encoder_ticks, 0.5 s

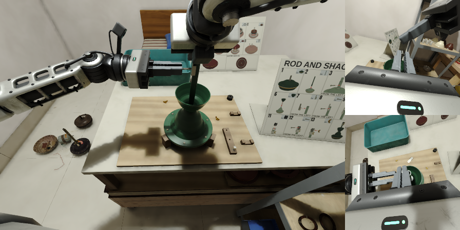R joints 123 19 -102 114 -107 73 91, 459 11 350, 69 13 -71, 18 -98 0, 2. L joints 57 55 -63 109 -28 32 -79, 450 47 315, 17 -99 -3, -99 -17 0, 9. Torso joints 464. Base. Head 8 49. Camera 117 11 514, 65 10 -75, 15 -99 0
3446,2261,891,3349,828,2882,3081,2,2699,2673,1326,3283,1731,2417,1151,9,464,0,0,2048,2143,2603

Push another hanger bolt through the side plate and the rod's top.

3446,2260,891,3349,829,2882,3081,0,2720,2651,1305,3281,1709,2396,1174,0,464,0,0,2048,2142,2602
